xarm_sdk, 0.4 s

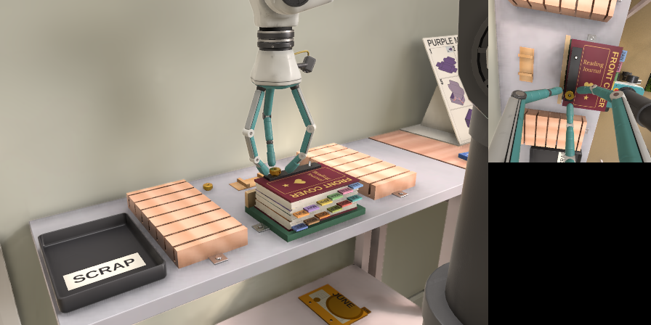R 492 -150 871, 0 0 -100, -94 35 0, 35, tips 0 -24 200, 21 12 199, -20 13 199. Base. Camera -93 255 1144, 81 -47 -35, -51 -86 -2
arm.set_servo_cartesian([491.8, -149.6, 870.9, 180.0, 0.1, -110.3])
arm.set_gripper_position(172)
arm.move_thumb(0.0, -24.4, 199.6)
arm.move_index(21.2, 11.7, 199.2)
arm.move_middle(-20.1, 12.6, 198.9)
base.move(0.0, 0.0, 0.0)

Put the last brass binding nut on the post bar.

arm.set_servo_cartesian([548.9, -126.4, 882.9, 179.8, 0.2, -122.6])
arm.set_gripper_position(91)
arm.move_thumb(0.0, -18.0, 198.1)
arm.move_index(14.0, 8.1, 197.7)
arm.move_middle(-15.1, 8.6, 198.3)
base.move(0.0, -0.1, 0.0)
